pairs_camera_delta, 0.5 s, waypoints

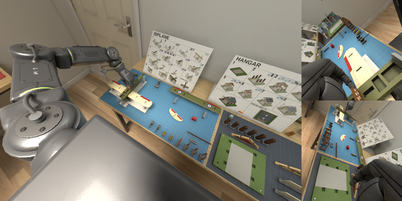R 511 297 264, 0 56 83, -46 -74 50, 28, tips 12 12 105, 13 67 105, 5 37 62, -9 34 55, -18 33 50. L -138 -88 684, -2 54 84, -85 -46 27, 12, tips 12 -22 104, 13 -56 105, 6 -38 53, -9 -35 47, -18 -35 43. Base. Head 32 56. Camera 1429, 0 -55 -83

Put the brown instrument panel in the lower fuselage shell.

R: position x=+0 y=+0 z=+0 grip=+1 thumb thumb_x=+0 thumb_y=+0 thumb_z=+0 index index_x=+0 index_y=+0 index_z=+0 middle middle_x=+0 middle_y=+0 middle_z=+0 ring ring_x=+0 ring_y=+0 ring_z=+0 little little_x=+0 little_y=+0 little_z=+0 | L: position x=+0 y=+4 z=+6 grip=-12 thumb thumb_x=+1 thumb_y=-8 thumb_z=-2 index index_x=+1 index_y=+8 index_z=-2 middle middle_x=+0 middle_y=+0 middle_z=+0 ring ring_x=+0 ring_y=+0 ring_z=+0 little little_x=+0 little_y=+0 little_z=+0 | base forward=+0 left=+0 turn_left=+0.0
